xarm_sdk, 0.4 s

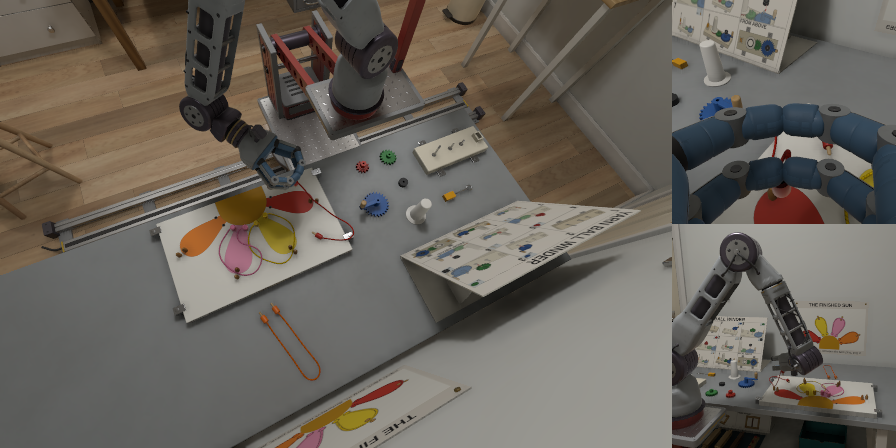R 570 -302 155, 77 54 -33, 57 -82 0, 0, tips 18 -5 131, 18 5 132, -18 6 132, -18 -7 132. Base. Camera 891 -418 790, -27 22 -94, 42 90 9
arm.set_servo_cartesian([569.6, -301.9, 155.1, 179.6, -70.6, 35.5])
arm.set_gripper_position(0)
arm.move_thumb(18.4, -5.5, 131.2)
arm.move_index(18.4, 5.2, 131.8)
arm.move_middle(-18.4, 5.8, 131.6)
arm.move_ring(-18.4, -7.3, 131.7)
base.move(0.0, 0.0, 0.0)

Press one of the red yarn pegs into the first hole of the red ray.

arm.set_servo_cartesian([542.2, -356.3, 97.3, 179.9, -71.9, 35.4])
arm.move_thumb(18.4, 0.8, 126.9)
arm.move_index(18.4, -5.4, 125.4)
arm.move_middle(-18.4, -4.4, 125.7)
arm.move_ring(-18.4, 2.9, 125.6)
